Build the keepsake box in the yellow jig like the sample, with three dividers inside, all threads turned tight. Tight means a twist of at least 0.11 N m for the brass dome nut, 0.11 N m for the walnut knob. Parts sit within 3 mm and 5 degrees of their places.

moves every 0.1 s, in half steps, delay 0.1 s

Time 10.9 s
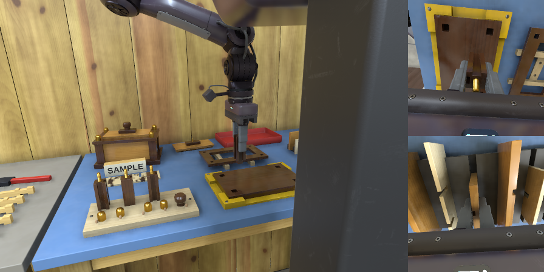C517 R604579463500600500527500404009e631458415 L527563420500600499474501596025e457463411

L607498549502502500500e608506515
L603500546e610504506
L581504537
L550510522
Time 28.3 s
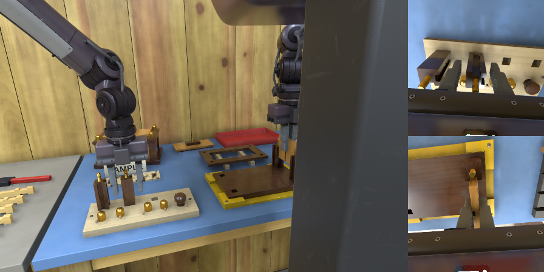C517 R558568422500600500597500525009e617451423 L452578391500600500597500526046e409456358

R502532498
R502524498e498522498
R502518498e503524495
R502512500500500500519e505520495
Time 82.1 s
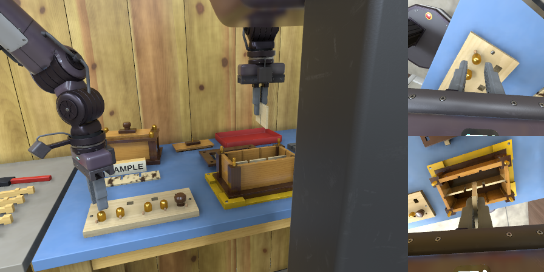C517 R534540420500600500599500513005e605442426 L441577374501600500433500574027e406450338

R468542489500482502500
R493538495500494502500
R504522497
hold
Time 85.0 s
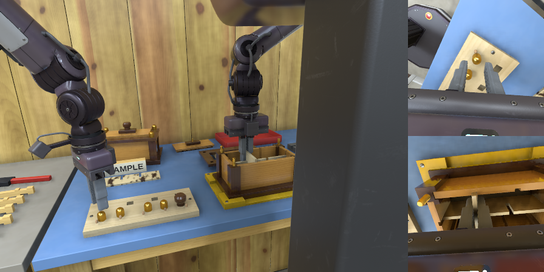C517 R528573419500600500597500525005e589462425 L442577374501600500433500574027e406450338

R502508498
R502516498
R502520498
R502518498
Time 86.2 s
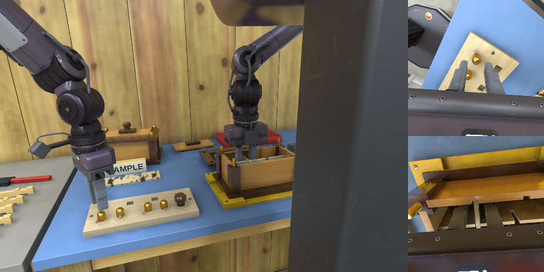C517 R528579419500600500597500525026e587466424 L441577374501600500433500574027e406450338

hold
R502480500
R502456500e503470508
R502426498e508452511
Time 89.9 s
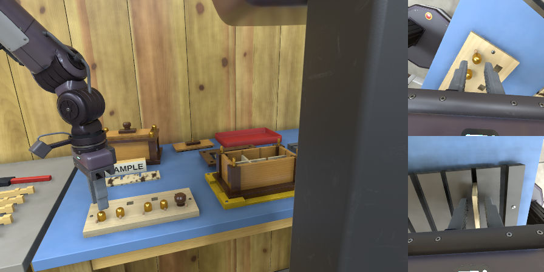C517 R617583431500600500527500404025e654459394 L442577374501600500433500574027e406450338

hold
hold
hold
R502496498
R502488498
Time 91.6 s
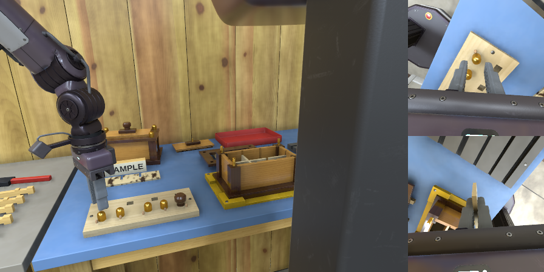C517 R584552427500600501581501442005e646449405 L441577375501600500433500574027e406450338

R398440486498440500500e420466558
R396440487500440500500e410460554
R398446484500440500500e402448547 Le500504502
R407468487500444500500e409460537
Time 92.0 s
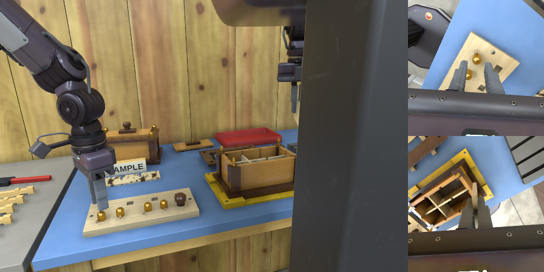C517 R560539425500600500599500486005e628442418 L442577374501600500433500574027e406450337

R419498489500452502500e417490528
R448540492500468502500e438520518
R475566496500484502500e463538512
R493562497500494502500e485546507
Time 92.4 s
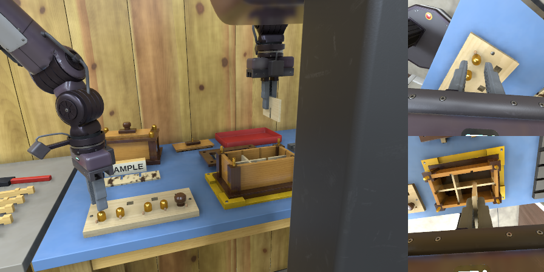C517 R542538423500600500598500522005e610439424 L441577374501600500433500574027e406450338

R502544500e492538503
R504524497e498522500
hold
hold
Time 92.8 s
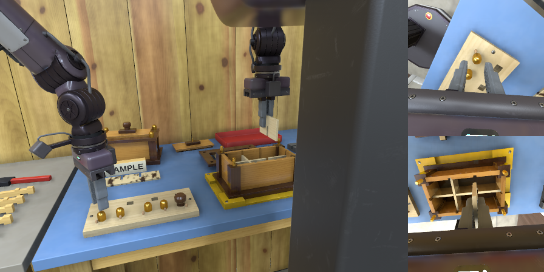C517 R541549422499600500597500525005e608447425 L442577375501600500433500574027e406450338

hold
R504526499500500498500
R504550501
R504552499
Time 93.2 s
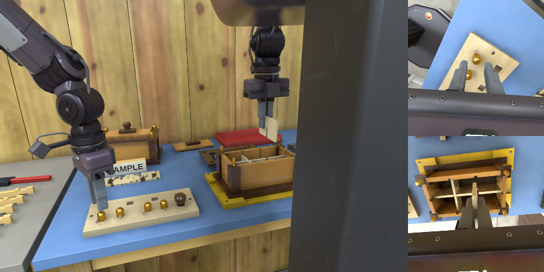C517 R541551422500600500597500524005e607448425 L441577374501600500433500574027e406450338

R504542499
R504532497
R502524498
R502512498
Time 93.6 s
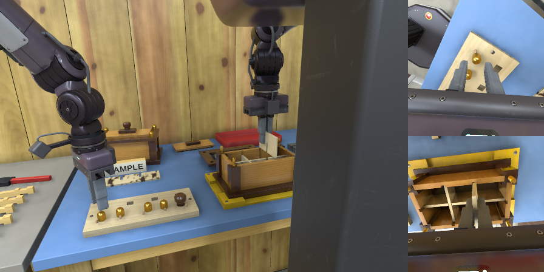C517 R542561423500600500597500525005e605454425 L441577375501600500433500574027e406450338

hold
hold
R502504498
R502510498
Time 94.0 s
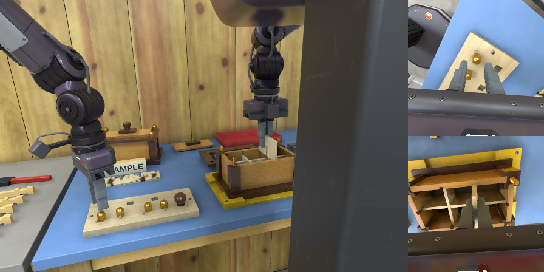C517 R542563423500600500597500524005e605455425 L441577374501600500433500574027e406450338

R502518498
R502524498
R502526498
R504526497
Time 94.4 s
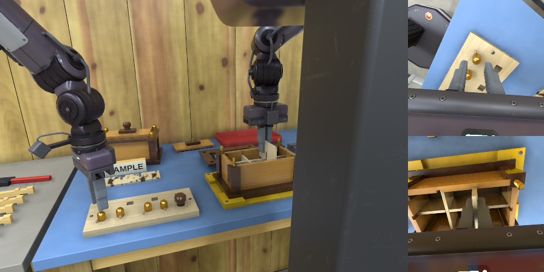C517 R541568423500600500597499525005e604457425 L441577374501600500433500574027e406450338

R502524498
R502518498
R502510498
hold
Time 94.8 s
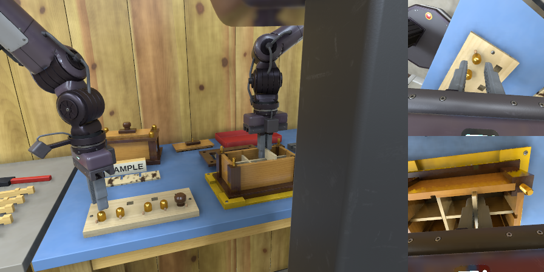C517 R541573422500600500597500525005e602461425 L441577374501600500433500574027e406450338

hold
hold
R502508498
R502516498
R502520498
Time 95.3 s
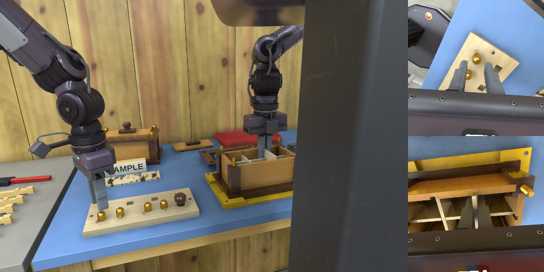C517 R541574423500600500597500525005e602462424 L441577374501600500433500574027e406450338

R502518498
R502514498
R502510500500500500521
hold
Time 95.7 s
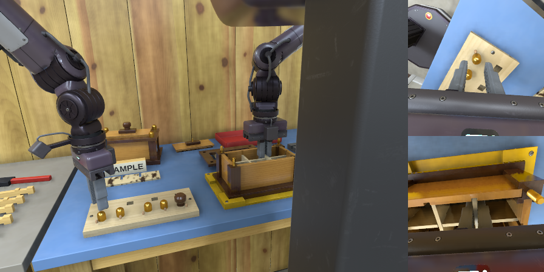C517 R541578423500600500597499525005e601464424 L441577374501600500433500574027e406450338

R504502497
hold
hold
hold
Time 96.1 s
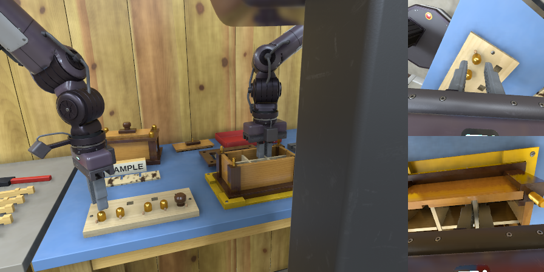C517 R541579423501600500597499525015e601465424 L441577374501600500433500574027e406450338

hold
hold
hold
hold
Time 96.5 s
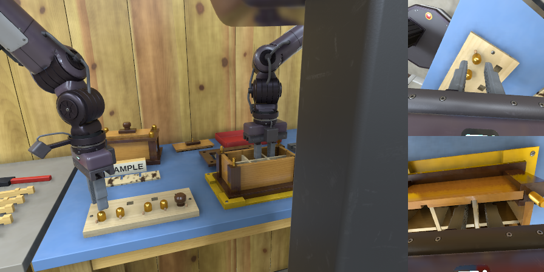C517 R542579423501600500597499525026e601465424 L441577374501600500433500574027e406450338

R502480498
R502458498e503474506
R502430500e512454508
R500410500500496500500e515446508
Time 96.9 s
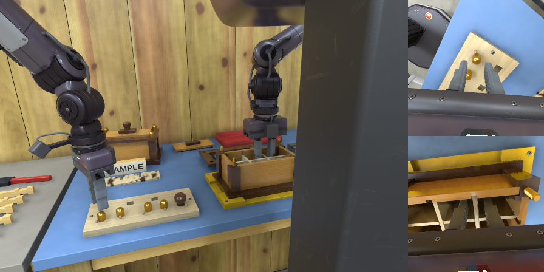C517 R541575422501600500597499525026e602462424 L441577375501600500433500574027e406450338

R493422509498482500500e503452506
R487450520498466500522e487464504
R476486536500440500500e464476506 Le501502504
R467518548500420500500e442486506
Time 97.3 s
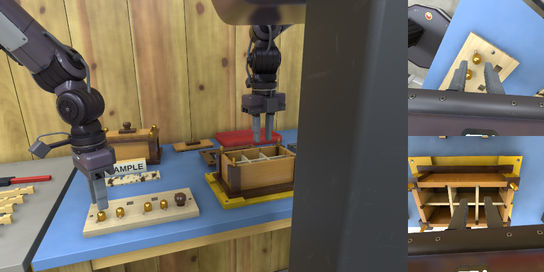C517 R540559425500600500593500538026e603451426 L441576374501600500433500574027e406449339

R462532555500410500500
R463534557500406500500
R464538555500406502500
R464536555500408502500e430518491
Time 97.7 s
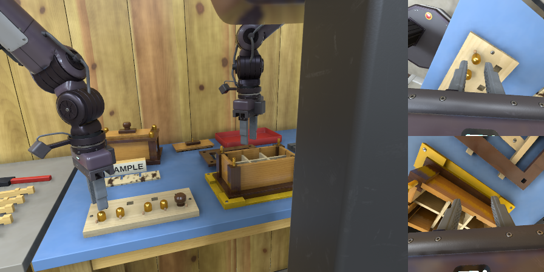C517 R531565437501600499549500587048e589449426 L441577375501600500433500574027e406449339

R466534552502414502500e445542489
R471532543500424502500e461552484
R483528529500448500500e465540484
R490520516502472500500e476530488
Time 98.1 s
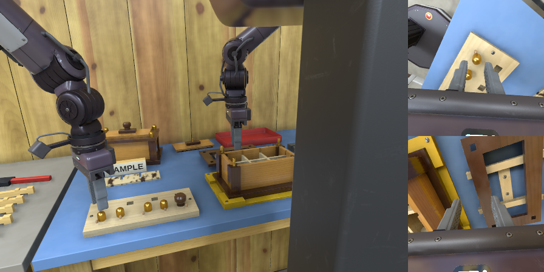C517 R524573449500600499487501599048e577457424 L441577374501600500433500574027e406450338

R499510504502488500500
R502502498
R504498497500500502500
R504498497
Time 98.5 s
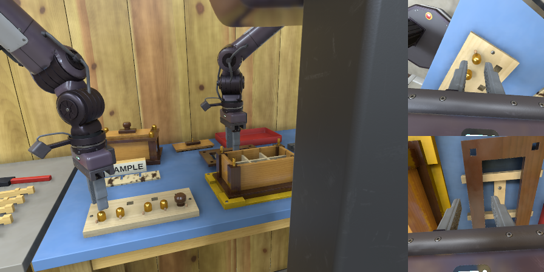C517 R522576451501600500473500596048e574461422 L441577374501600500433500574027e406450338

hold
hold
hold
R501500496
hold
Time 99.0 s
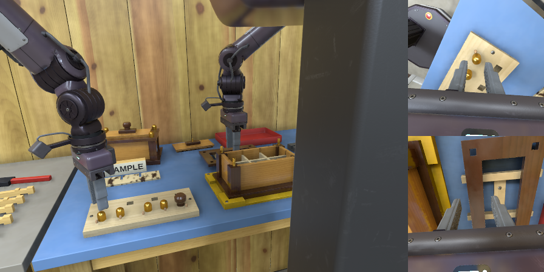C517 R522576451500600500474500596048e575460423 L441577375501600500433500574027e406450338

hold
R504498497
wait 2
R502518498e490524491
R502540500e485548484
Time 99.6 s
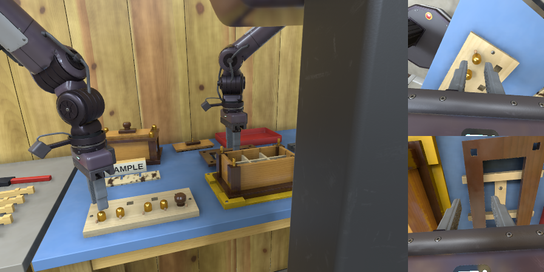C517 R522576451500600500474500596048e575461423 L441577374501600500433500574027e406450338

R502548498e479556481
R502544498500502500460e480550479
R504526497502502500460e486530486
R504506497502500500460e493512493
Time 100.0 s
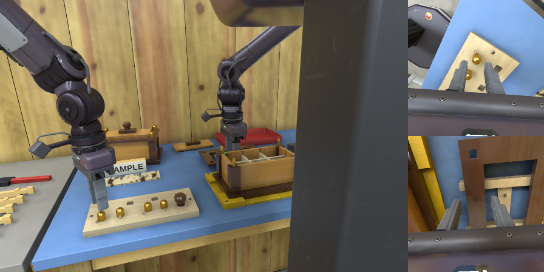C517 R522586451500600499474501597048e572471419 L441577374501600500433500574027e406450338

hold
hold
R502498498500500500463
hold
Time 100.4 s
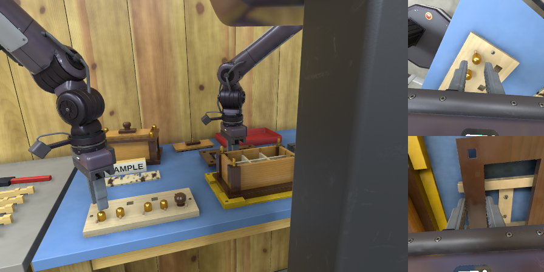C517 R522587451501600500474500597029e572472418 L441577374501600500433500574027e406450338

hold
R504496497
R504478497
R502454498
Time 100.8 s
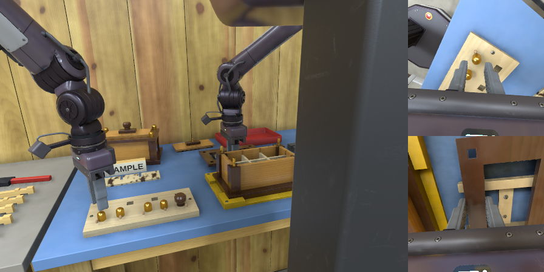C517 R522586451501600500474500597029e572472418 L441577374501600500433500574027e406450338

R504418497
R503390495
R507390483
R514410459
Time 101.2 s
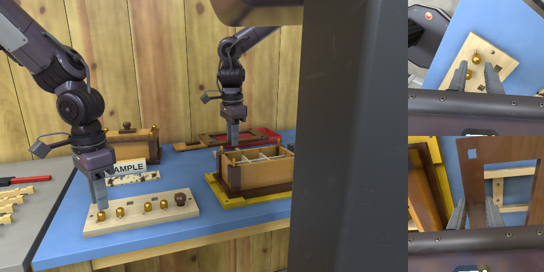C517 R522567451500600501474500597029e579461424 L441577375501600500433500574027e406450338

R522442423
R531470392
R536488376
R534496373
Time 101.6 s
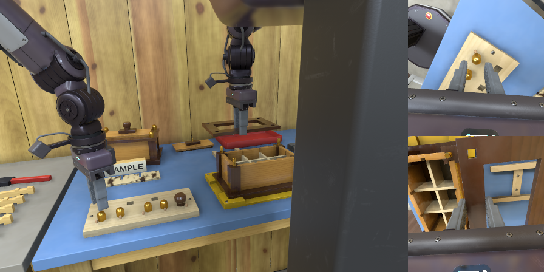C517 R527556432500600501474499597029e591452426 L441577374501600500433500574027e406450338

R534502377
R530506388
R523512419
R515516453
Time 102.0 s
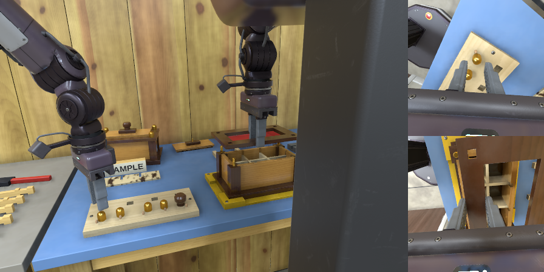C517 R534557407500600500474500597029e597455426 L441577374501600500433500574027e406450338

R507510481
hold
hold
R502498498
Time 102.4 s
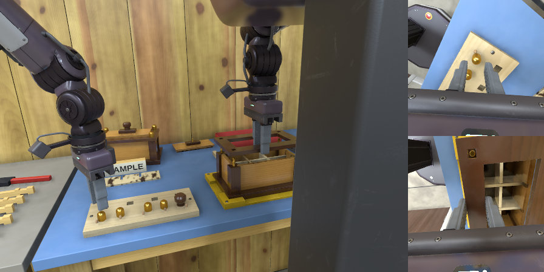C517 R535559403501600500474500597029e597457426 L441577375501600500433500574027e406450338

R502500498 L502500498
R504508497502500502500 L500514498
R504516497 L500528498498500502500
R502518500 L502532498
R502518500 L502530500
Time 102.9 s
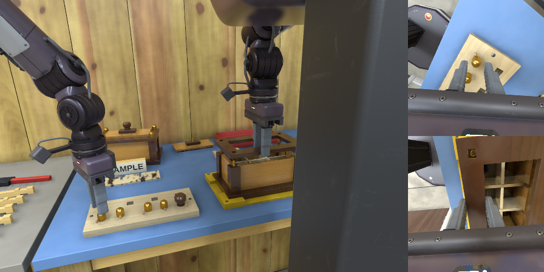C517 R535561403500600501474499597029e597459425 L441580374500600500433500574027e406451341

R504520497 L502518498
R504520497
R502518498
R502514498
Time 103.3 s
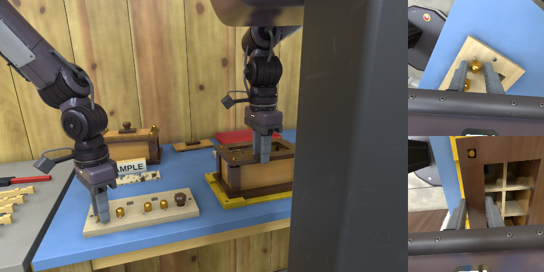C517 R535566403500600501474500597029e596461425 L441584375500600499433500574027e407454345

hold
hold
hold
hold
R502504500502500502500
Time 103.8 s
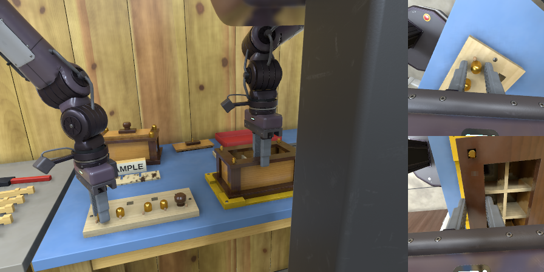C517 R535568403500600500474500597029e596462425 L441584374500600500433500574027e407454345

L500498498
hold
hold
hold
R502504500500500502519 L502498498500502500473
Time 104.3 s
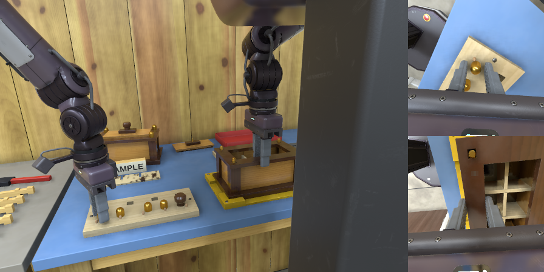C517 R535568403500600501474499597029e596462425 L441584374500600500433500574027e407454345

hold
hold
hold
hold
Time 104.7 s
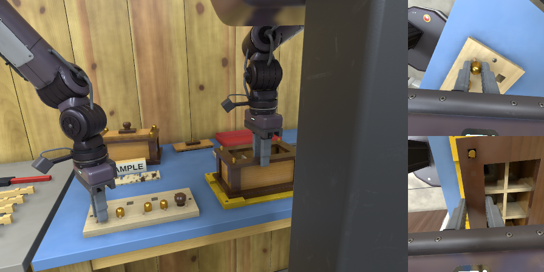C517 R535568403500600501474499597036e596462425 L441584374500600500434500575017e407454345

hold
R503488495500500500500 L502496500
R503472495 L502492498
R513456504 L502486498
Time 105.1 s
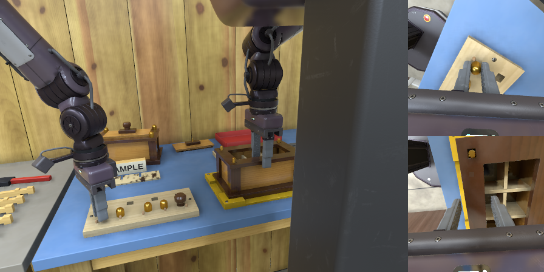C517 R535566403500600501474499597048e596462425 L441584375500600499434500575016e407453345

R531446515 L502482498
R558450529500502500500e563452500 L506472499
R586468542500504500500e587454490 L513456504
R604482552500504500500 L535446516
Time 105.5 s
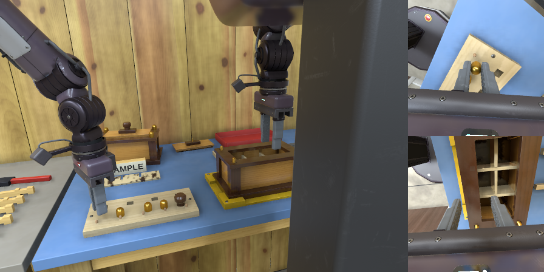C517 R544556408500600501475499597048e605454425 L441579375500600500434500575016e406451341

R608488553498504500500 L575450534
R608492555498506500500 L602460550
R607492557 L609472557
R605492556500504500500 L611480559
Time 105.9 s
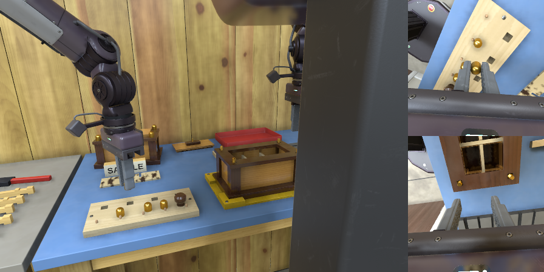C517 R568554420499600500479500598048e629447418 L458569383500600500434500575016e407453348

R604492554500506500500 L615482556
R606492551e564500445 L614480554
R608490553502504498500e552504449 L614480554
R606492551500506498500 L615480556
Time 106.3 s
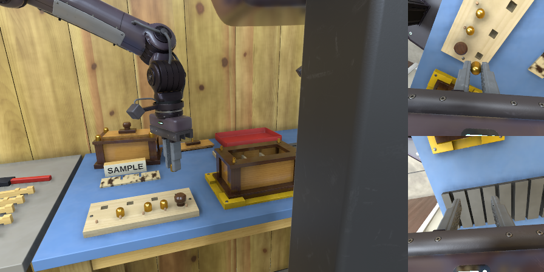C517 R591552433499600500482500598048e646444405 L483565397500600499434500575016e416462376

R602492552500504500500 L615480556e596518604
R582494543500504500500 L613480556e603504594
R556494529 L613480556e610486587
R529494514 L610480555e614470576
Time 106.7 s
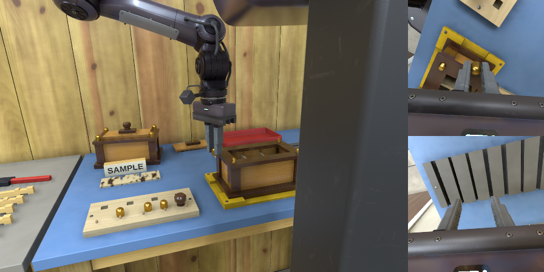C517 R612551444499600500486500599048e654444396 L509561410499600499434500575016e438466400

R509496503 L608480555502500500500e615472560
L610478555e621470547
R497498496 L610480555e617472533
L608484553e617484519
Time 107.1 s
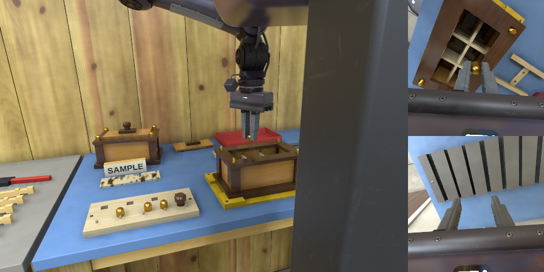C517 R614550445499600500486500599048e655443395 L534556423499600500434500575016e464460414

L604492550e610498506
L580504540e589508497
L542520521e558514494
L513522508
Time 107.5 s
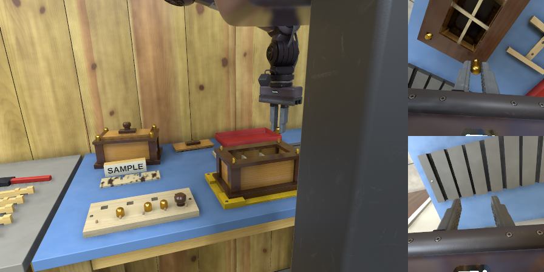C517 R615551445499600500486500599048e655443395 L554556433499600500434500575016e487458416

L500510500
hold
hold
hold
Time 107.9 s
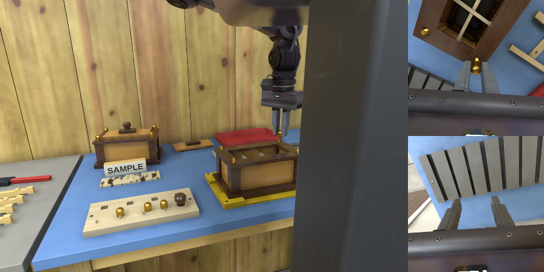C517 R614550445500600500485500599048e655443395 L555559434500600500434500575016e490460416

hold
hold
R495498497 L495500497
L493500497
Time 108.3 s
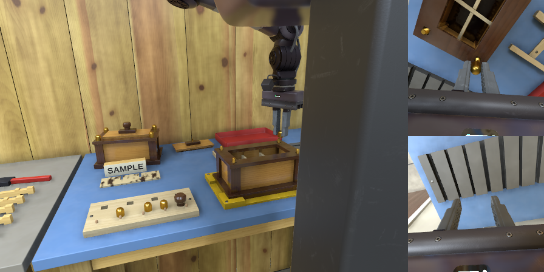C517 R614551445499600500486500599048e655443395 L555559434499600500434500575016e490460416

hold
R498498498
hold
hold
L495504497
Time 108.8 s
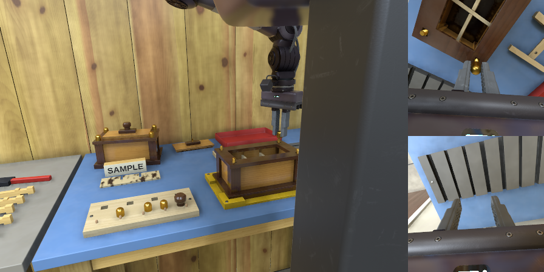C517 R614551445499600500486500599048e654443395 L555559434499600500434500575016e490460416

L493508497500498498500
L495514497
L497514496
L497508496
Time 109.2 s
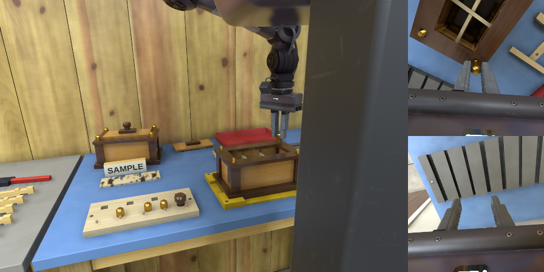C517 R614551445499600500486500599048e654443395 L554561434500600500433500574016e489461415

hold
hold
L500502498500502500510
hold
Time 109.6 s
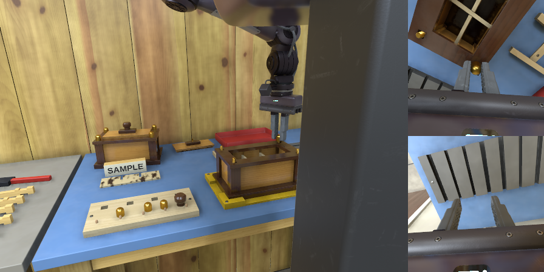C517 R614551445499600500486500599048e654443395 L554562434500600500433500574016e489462415

hold
hold
hold
hold
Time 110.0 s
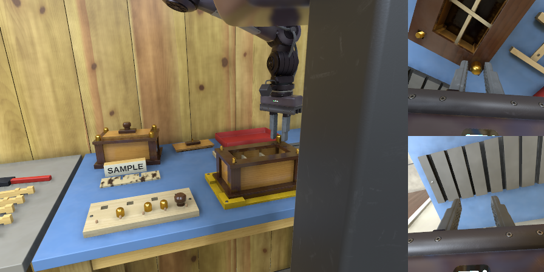C517 R614551445499600500486500599048e654443395 L554562434500600500434500575026e490462415

L495488497
L495472497
L495452495
L493432493e489460508
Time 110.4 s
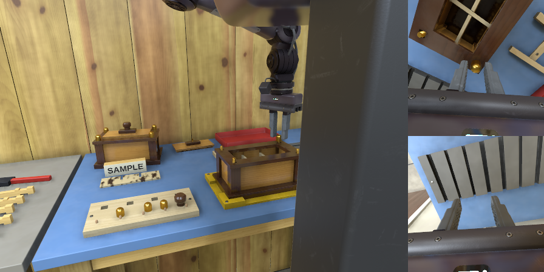C517 R614551445499600500486500599048e654443395 L554560434500600500434500575026e489461416

L471436485500498500500e469446509
L440466465e440462506
L415498449500498500500e421490499
L401518443500496500500e409506491
